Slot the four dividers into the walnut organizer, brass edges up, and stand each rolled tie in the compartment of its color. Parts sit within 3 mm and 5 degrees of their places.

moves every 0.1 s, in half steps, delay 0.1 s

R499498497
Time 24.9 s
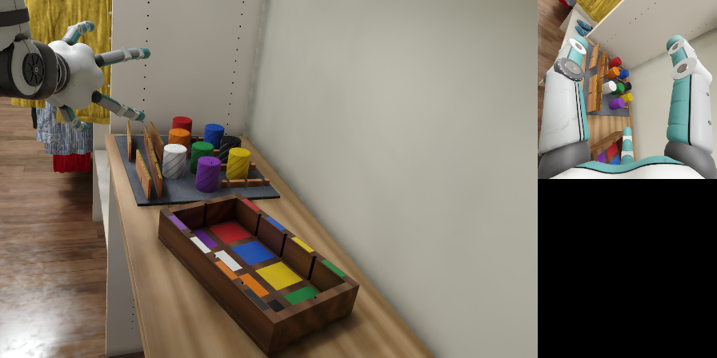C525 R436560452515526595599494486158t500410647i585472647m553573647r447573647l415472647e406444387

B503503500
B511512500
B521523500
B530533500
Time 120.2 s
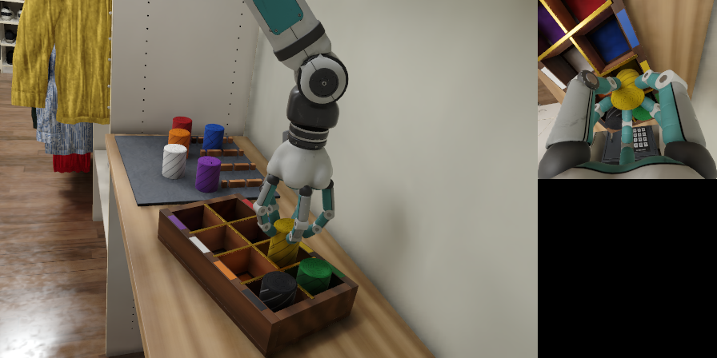C525 R524602418500600500571500430042t500471646i530490645m517524646r483523646l471491646e450470415

R498536499
R498522499
hold
R498502499t500504499i493504498m495493497r505494497l508504497
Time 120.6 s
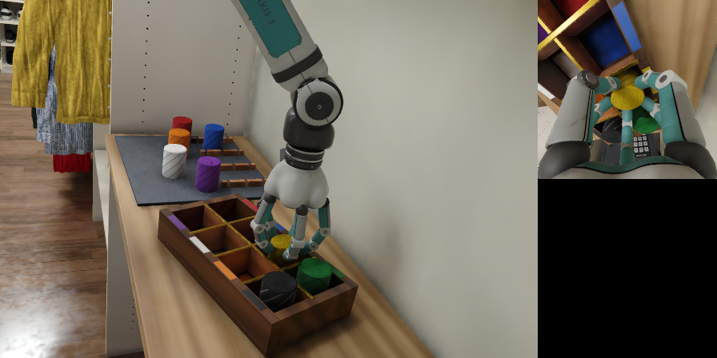C525 R524608418500600500571500430042t500471646i530490645m517524646r483523646l471491646e452473415

Rt500501499i498501499m498498499r502498499l503501499
Rt500499500i501500500m500501500r500501500l499500500
hold
Ri501500500m500501500r500501500
Rt500499500m501500500r499501500l499500500
Rt500497500i503499500m502502500r498502500l497499500
Rt500494500i506498500m504505500r496506500l494498500
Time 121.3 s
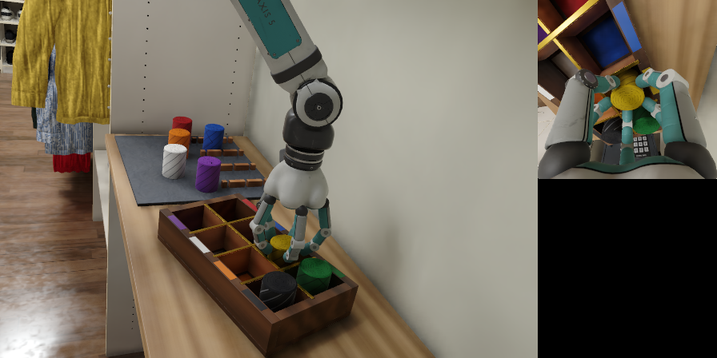C525 R524608418500600500571500430048t500468646i532489646m519526646r482525646l468490646e452473415

Rt500493500i507498500r496506500
Rt500496500i504499500l497499500
Ri501500500
Ri499501501
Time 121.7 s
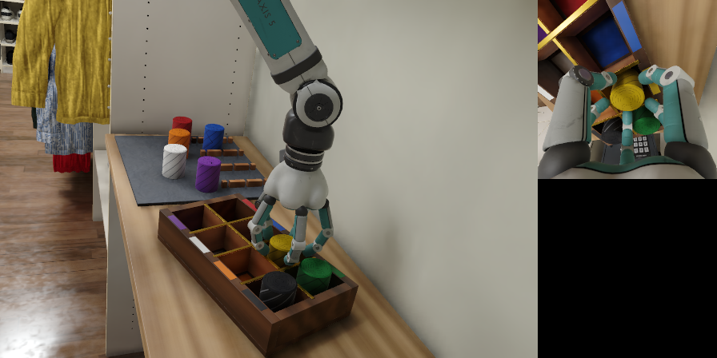C525 R524608418500600500571500430061t500462646i537488646m522531646r478531646l463488646e452473415

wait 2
R498484499i499500500
R496472500t500497501i502499500m502502501r498502501l497499501
R488466513499500497500
R482466529500500496500m502502500
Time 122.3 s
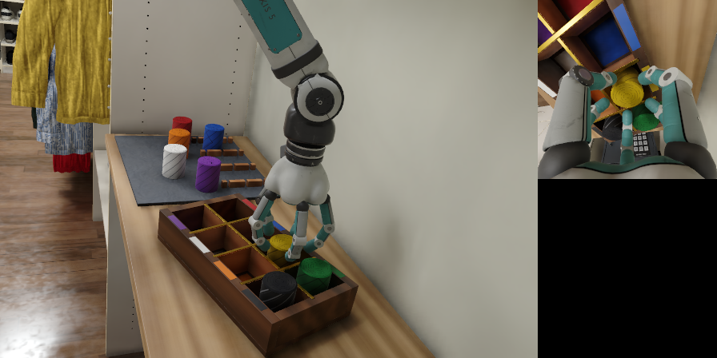C525 R524604418500600500571500430063t500460647i538488647m523532647r477532647l462488647e450470415

R466470557502498490500t500499500r499501500
R451478582502498484500
R442484595504500480500
R439490600507500479500
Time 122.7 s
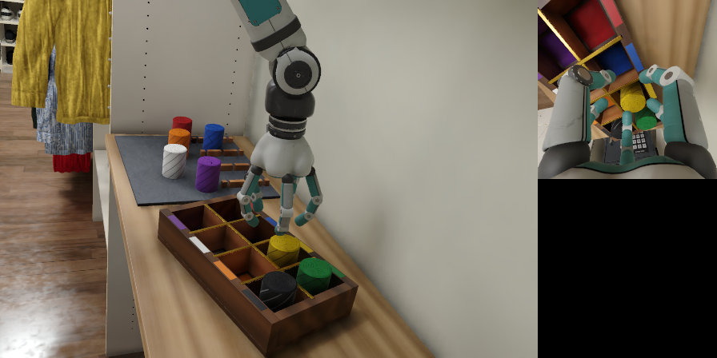C525 R516599432510600501572494431066t500459647i539488647m525533646r476533647l461487647e441459423

R438494602510500480500
R438496602511500485500
R438498602511500489500
R438498602509498493500
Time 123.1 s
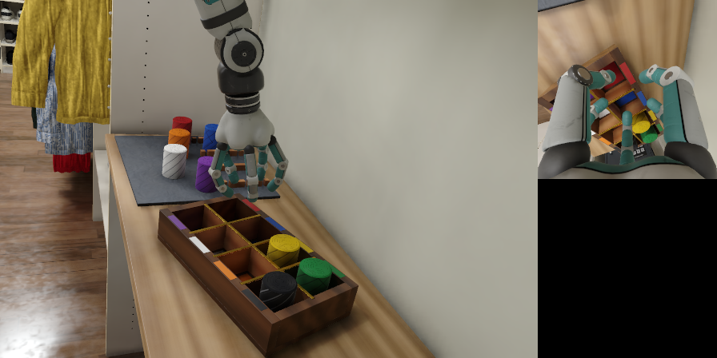C525 R503598455523597507570489430067t500459647i539488647m525533646r476533647l461487647e433453433

R441498601509498499500
R441500601507498503500
R441500601507500505500
R440498603507500505500
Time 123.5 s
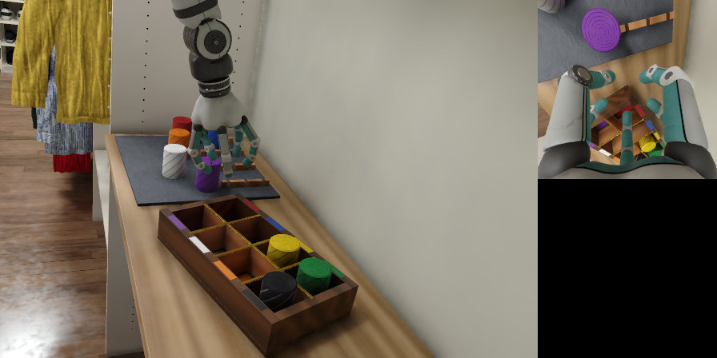C525 R492598475524596512571491430067t500459647i539488647m525533646r475533647l461487647e428452441

R440498603503498508500
R440498603499498513500
R442500604496498516500
R443500602492500518500
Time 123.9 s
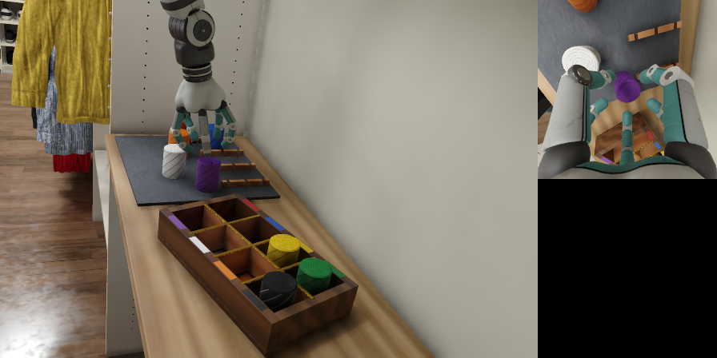C525 R478598501517598513572497430067t500459647i539488647m525533646r475533647l461487647e422455455

R444502600488500519500
R444504598487500516500
R453508582488500513500
R463508563492500510500
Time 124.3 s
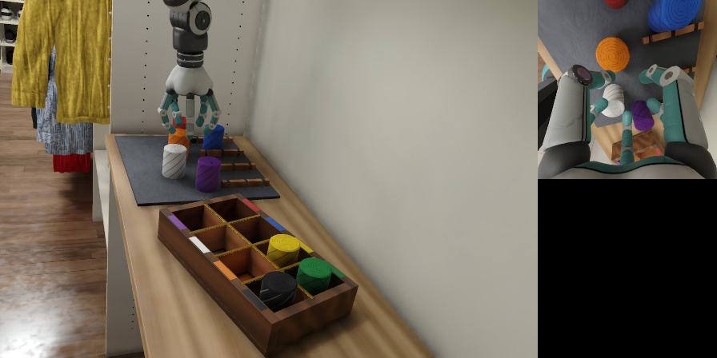C525 R467599521505600505572499430067t500459647i539488647m525533646r475533647l461487647e419461465

R476508538495500507500
R488508519
R496506505
R498500499
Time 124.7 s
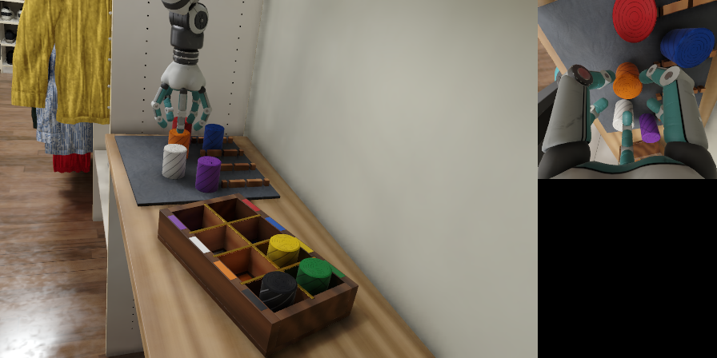C525 R461602531500600500572499430067t500459647i539488647m525533646r475533647l461487647e418468471

hold
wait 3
R500498496
hold
hold
